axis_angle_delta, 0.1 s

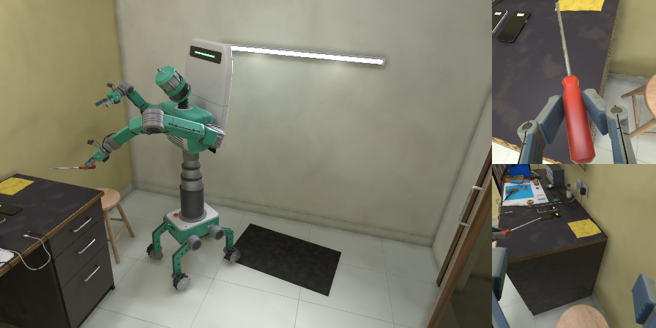R 387 -459 363, 90 25 -37, 19 -97 -18, 116. L 614 -98 149, 66 -38 -65, -50 -87 0, 22. Base. Camera 1023 1705 1018, -59 -68 -44, -77 63 6

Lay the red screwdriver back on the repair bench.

right position: 0.0 0.0 0.0; rotation: 0.44 -0.18 0.88 0.1
left position: 3.3 0.4 -2.7; rotation: -0.59 -0.80 -0.11 0.3; gripper: 0.0
base: 0.0 0.0 0.0
